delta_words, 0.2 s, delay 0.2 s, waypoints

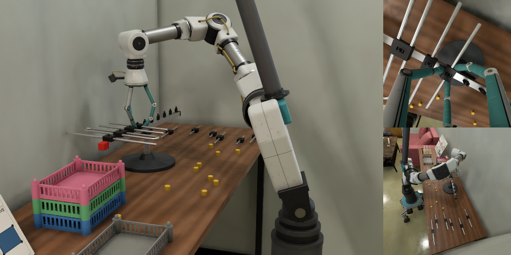R -194 435 1769, 0 100 0, 43 0 90, 28, tips 0 -13 198, 21 13 199, -21 13 199. Base. Camera 597, 0 24 97, 100 0 0

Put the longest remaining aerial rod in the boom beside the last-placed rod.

R down 1 cw 1 open 6t500497500i502502500m497502500 B500500500
